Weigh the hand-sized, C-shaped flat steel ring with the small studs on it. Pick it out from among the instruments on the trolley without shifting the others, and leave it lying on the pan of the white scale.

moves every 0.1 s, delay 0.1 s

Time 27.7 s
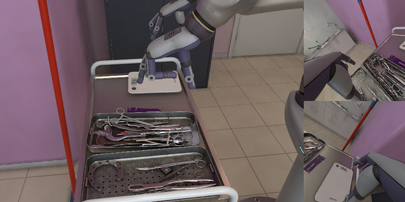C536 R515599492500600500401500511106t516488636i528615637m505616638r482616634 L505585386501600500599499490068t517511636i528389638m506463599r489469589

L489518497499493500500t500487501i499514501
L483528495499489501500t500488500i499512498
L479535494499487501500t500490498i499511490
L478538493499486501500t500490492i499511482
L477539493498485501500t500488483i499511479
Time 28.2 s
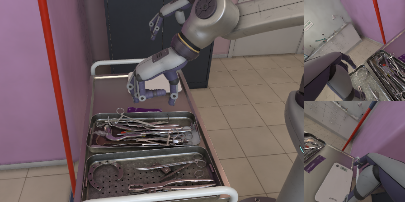C536 R515599492500600500401500511106t516488636i528615637m505616638r482616634 L497599383500600499600500507040t517493636i526409632m505463599r489469588

L477539492498485502500t500488482i499511486
L477538493499485502500t500489486i499511493
L477539493499485501500t500491492
L479538493499487501500t500499499i500504498
L480538494499490501500t500495499i499508497m500502496r500501497
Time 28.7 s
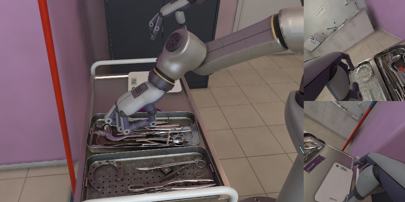C536 R515599492500600500401500511106t516488636i528615637m505616638r482616634 L484622378500600496593502536014t517475615i525426614m506463599r489469588

L482537494499492501500t500497498i500501500m500500499r500500501
L484536495499495501500t500495498i500503499m500501498r500500499
L487530496499497501500t500500499i500496502m500499502r500499501
L491521498t500500499i500497501
L496511499r500500501
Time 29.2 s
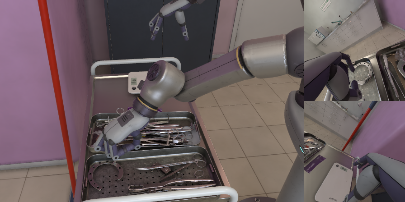C536 R515599492500600500401500511106t516488636i528615637m505616638r482616634 L476639376499600494589503545010t517472613i525427614m505464598r489469588

hold
hold
L500500500
L499504502500501500500
L497509504500502500500
L496515506500503500500
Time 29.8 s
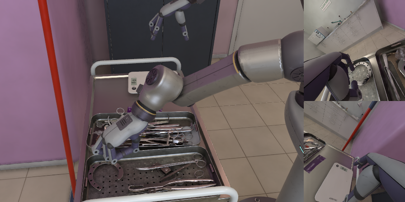C536 R515599492500600500401500511106t516488636i528615637m506616638r482616634 L476641376499600494590504544010t517471613i525426614m505463598r489469588

L495519507500504500500
L495520507501503500500
L496519505501502500500
L498515502
L500512500500501500500
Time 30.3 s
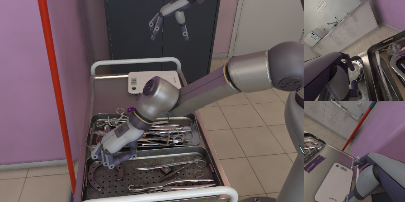C536 R515599492500600500401500511106t516488636i528615637m506616638r482616634 L473651380499600495592503539010t517471613i525426614m506463598r489469588

L500506500
L500502500
hold
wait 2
L500501500
L500502500499500501500
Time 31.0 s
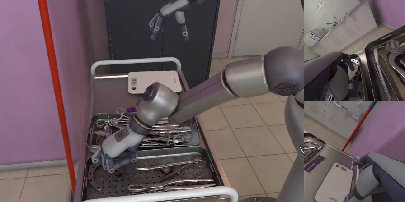C536 R515599492500600500401500511106t516488636i528615637m505616638r482616634 L473654379499600495592503538010t517471613i525426614m505463598r489469588

L500503500
L500504500
L500504500
L501504500
L500504500
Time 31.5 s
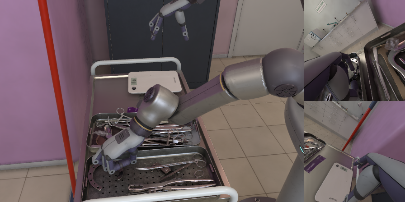C536 R515599492500600500401500511106t516488636i528615637m505616638r482616634 L473656379498600494592504538010t517471613i525426614m505463598r489469588

L500504500
L500504500
L500504500
L500500500t500500501
hold
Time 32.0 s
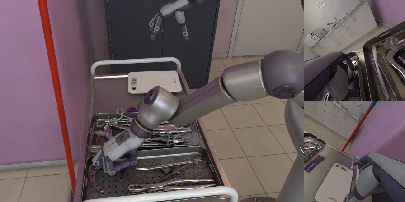C536 R515599492500600500401500511106t516488636i528615637m505616638r482616634 L473657380498600494592504538010t517471612i525426614m505463598r489469588

Lt500501501
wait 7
L500501500t500497500i499504500
L500502500500500499500t500495500i499505500
Li499505500
Li499505500
Lt500498500i499505500
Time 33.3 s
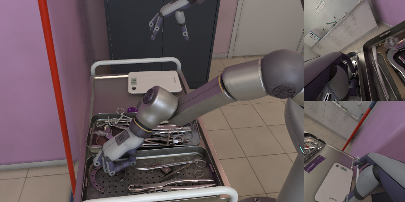C536 R515599492500600500401500511106t516488636i528615637m506616638r482616634 L473657380499600494592503539005t517468613i525431614m506463598r489469588

Lt500503500i499505500
L500502500t500501499i500501499
Lt500498499i500502498m500501497r500501497
Lt501494498i500503497m500502495r500502495
L500502500m500502495r500502495
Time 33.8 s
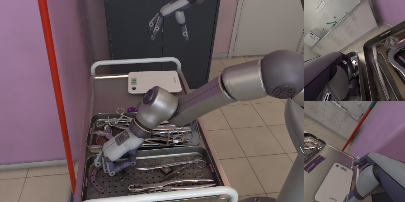C536 R515599492500600500401500511106t516488636i528615637m505616638r482616634 L473657379499600494592503539002t517468612i524434613m506464597r489470587

L502500499500497500500t500495499i499505498m500502495r500501495
L504498498500494501500m500502495r500501495
L506498497500490501500t500496499i500504499m500502495r500501495
L507498495500488501500t500495499i499504499m500502495r500501495
L507499495499487501500t500497499i500502500m500501495r500501495
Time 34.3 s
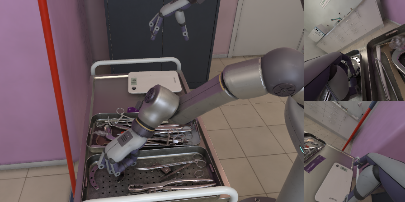C536 R515599492500600500401500511106t516488636i528615637m506616638r482616634 L475657378499600494587504549000t517463612i524438612m506467589r489472578

L507499494499487500500m500501495r500500495
L506500496500490500500i500502500m500501496
L505499497500493501500m500500498
L503499499500496500500t501500500i500501500m500500501r500500501
Lt500501500i500500499m500499503r500500502
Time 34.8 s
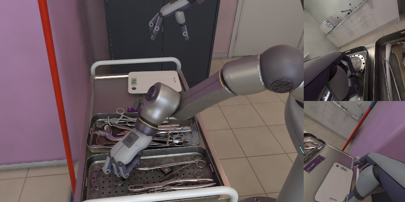C536 R515599492500600500401500511106t516488636i528615637m506616638r482616634 L479656376499600494576505565000t517462612i524438614m505469583r489472573

Lt500502501i500498499
Lt499503500m500500501
Lt500504501i501495500m500499503r500500503
Lt500503500i500495501m500498508r500499508
Lm500497510r500498510
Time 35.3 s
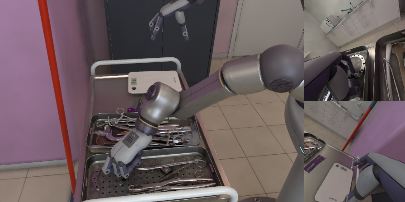C536 R515599492500600500401500511106t516488636i528615637m505616638r482616634 L479656376499600494576505565000t517466613i525433613m505467589r489472578

Lm500497508r500498509
L498501501m500498505
L497501502m500499503r500499503
L498500502m500499502
Lr500499501
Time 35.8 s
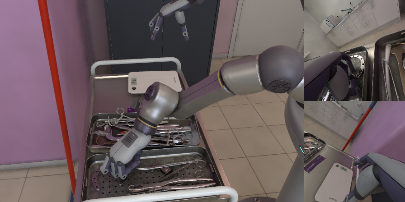C536 R515599492500600500401500511106t516488636i528615637m505616638r482616634 L478656376499600494576505565003t517467612i525432614m505464598r489470587

hold
hold
L502501502
L504501503500500501500t500497500i500502500
L503501502t500495500i500504500
L500501500i500505500
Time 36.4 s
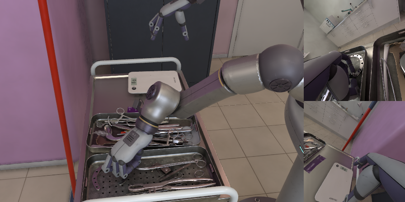C536 R515599492500600500401500511106t516488636i528615637m506616638r482616634 L479657377498600494576505565000t517464613i525433614m506464598r489469588

Li500505500
L500501500t500498500i499505500
Lt500503500i500499500
Lt501500499i500502498m500501498r500501499
L500502500t501496498i500504497m500502495r500502495
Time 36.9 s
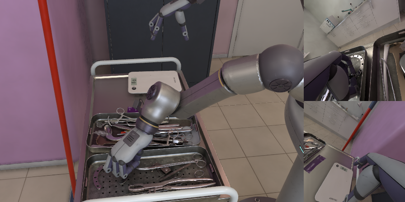C536 R515599492500600500401500511106t516488636i528615637m505616638r482616634 L479657377498600494576505565000t517463612i524437614m505464598r489469588

Lt501493497i500507496m500502495
Lm500502495r500501495
Lt500494497i499508496m500502495r500501495
L500499500m500502495r500501495
L500496500t500494497m500502495r500501495
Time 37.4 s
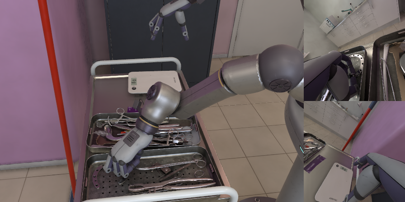C536 R515599492500600500401500511106t516488636i528615637m505616638r482616634 L479657377498600494576505565000t518461612i524438614m505467590r489472580

L500492500t500495497i499506496m500501495r500501495
L500488500m500501495r500501495
L500485500m500501495r500500495
L500484500m500501495
L500484500t501494496i500507496m500500496r500499497
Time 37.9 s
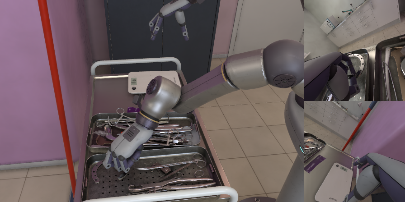C536 R515599492500600500401500511106t516488636i528615637m506616638r482616634 L479651377499600494576505565000t517461613i524439614m505469582r489473572

L500485500
L500491500m500499498
hold
hold
hold
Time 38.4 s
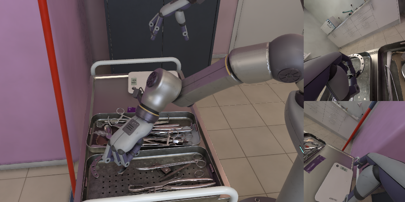C536 R515599492500600500401500511106t516488636i528615637m506616638r482616634 L479647377498600494576505565000t518461613i524439614m506468578r489472571

R502499504 L501496503
R504497509 L502490507500501500500
R506494518 L504483514500502500500
R508492525 L507479520500503500500
R512490533 L510478531501506500500
R514489537 L513482538501509499500
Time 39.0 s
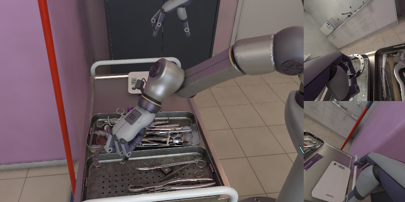C536 R518596501500600500401500510106t516488636i528615637m505616638r482616634 L481639385498600494579505562000t518461613i524439614m505468578r489472571

R515487541 L515489545501510499500
R515486542 L515497547502511499500
R515487541 L515502547502512499500
R515488538 L515502547502512500500
R513490534 L516502548503512500500
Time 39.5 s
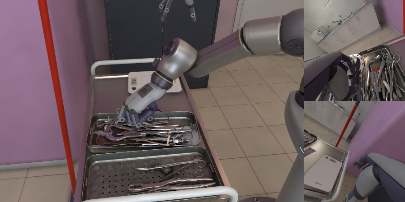C536 R525590520499600500401500510106t516488636i528615637m505616638r482616634 L489636407499600497589503546000t518461613i524439614m505468578r489472571

R510491529 L516502548503512499500
R507494520 L515502548502512499500
R505496512 L515501548502512500500
R502498505 L516501548503512500500
L516502548503511499500
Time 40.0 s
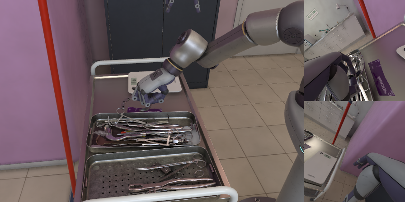C536 R530586534500600500401500510106t516488636i528615637m505616638r482616634 L497637433499600501597501525000t518461613i524439614m506468578r489472571

L515502549502511499500
L515502548502512500500t500494495
R500500500 L515502547502512500500
L515503547502511499500
L514506544502509499500
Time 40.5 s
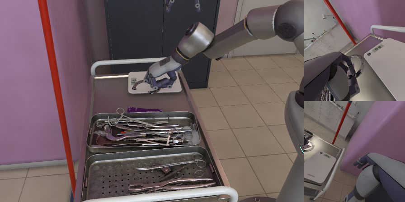C536 R531586534500600500401500511106t516488636i528615637m506616638r482616634 L507638462501600505600499501000t518461613i524439614m505468578r489472571

L513509542502508500500
L512513538502507500500
L512515535501505500500
L510516531501504500500
L508516526501503500500
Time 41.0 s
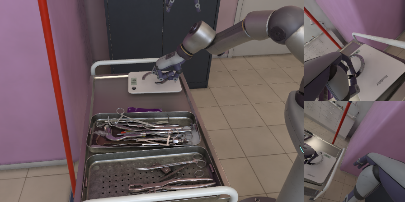C536 R530586534500600500401500511106t516488636i528615637m506616638r482616634 L514644482503600507599498489000t518461613i524439614m505468578r489472571

L505515516
L502512507
L500507502
hold
L500499500501501501500
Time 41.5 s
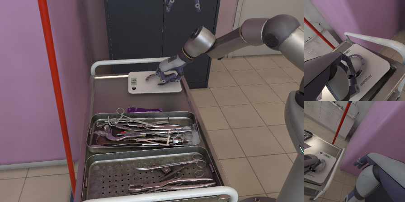C536 R530586534500600500401500511106t516488636i528615637m506616638r482616634 L516651490504600507599497487000t517461613i524439614m505468578r489472571

hold
L500499499500500500500
hold
hold
hold
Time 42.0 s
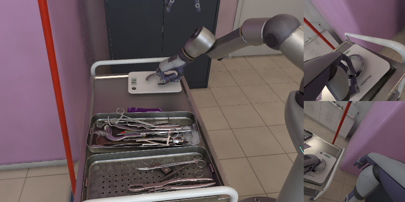C536 R530586534500600500401500511106t516488636i528615637m505616638r482616634 L516651490503600508599498486000t517461613i524439614m505468578r489472571

L500501501
L499502502
L499503503
L500503502
L500503501
L500504500t500493495i500506497
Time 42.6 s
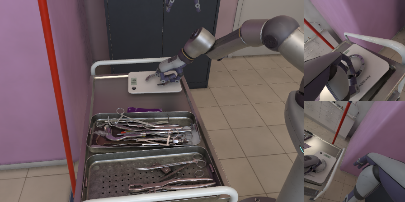C536 R531586534500600500401500511106t516488636i528615637m506616638r482616634 L516652490503600508599498486000t517461613i524439614m506468578r489472571

L500504500
L500504500
L500500500
hold
hold
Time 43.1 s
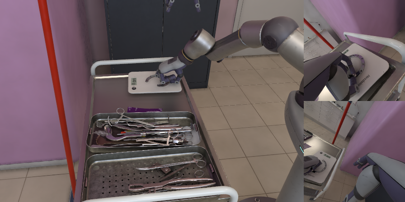C536 R531586534500600500401500511106t516488636i528615637m505616638r482616634 L516653490503600508599498486000t517461613i524438614m506468578r489472571

hold
hold
hold
Lt500495496i500505497
Lt500499499i500501499
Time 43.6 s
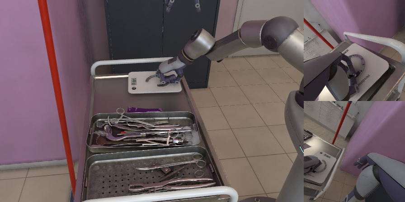C536 R531586534500600500401500511106t516488636i528615637m506616638r482616634 L516653490503600508599498486000t517461613i524438614m506468578r489472571

Lt500501500i500499500
Lt500502500i500499500
Lt500503500i500498500
Lt500503500i500497500
Lt500506500i501493500m500500504r500500504
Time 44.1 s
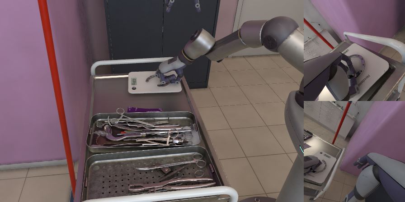C536 R531586534500600500401500511106t516488636i528615637m506616638r482616634 L516653490503600508599498486000t517463613i524436614m505468578r489472571

Lt500504500m500498512r500499510
Lm500498513r500499510
Lm500497512r500498510
Li500499500m500497509r500498508
L499499500r500499506
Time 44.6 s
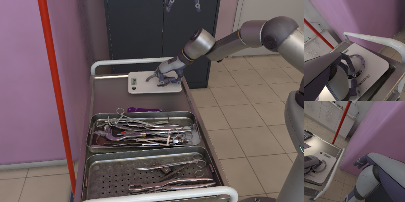C536 R531586534500600500401500511106t516488636i528615637m506616638r482616634 L516653490503600508599498486004t517468613i525430614m505466594r489470583

Lm500499503
L500499500i500501500
L501497500
L501492499r500499501
L502485498
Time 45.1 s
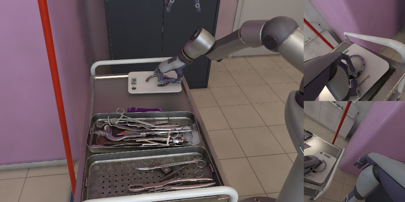C536 R531586534500600500401500511106t516488636i528615637m505616638r482616634 L516652490503600508599498486005t517468613i525430614m505464598r489470587

L505475495m500500501
L509468491t500503500i500497500
L514466486t500508502i501491500
L518466483
L520469481
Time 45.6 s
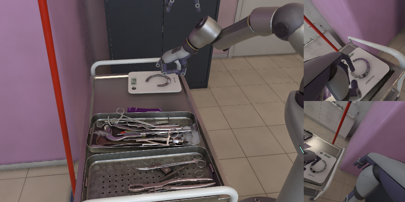C536 R531586534500600500401500511106t516488636i528615637m506616638r482616634 L521637486503600508599499486013t517473614i525424614m506464599r489469588

L519474482
L514481486
L509488491
L504495496
hold
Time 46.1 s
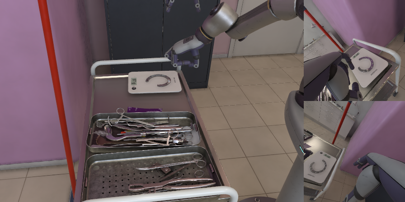C536 R531586534500600500401500511106t516488636i528615637m506616638r482616634 L528626478503600508599499486017t517476615i526421614m505464599r489469588

hold
L500500500
hold
hold
hold
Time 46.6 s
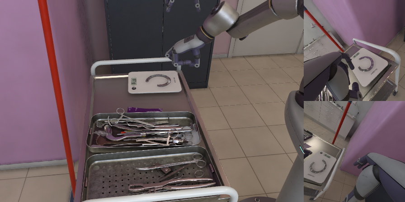C536 R531586534500600500401500511106t516488636i528615637m505616638r482616634 L529626478503600508599498486017t517476615i526421614m506464599r489469588

hold
hold
hold
hold
hold
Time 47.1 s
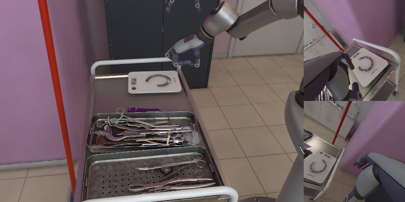C536 R531586534500600500401500511106t516488636i528615637m506616638r482616634 L529626478503600508599498486017t517476615i526421614m506464599r489469588

done
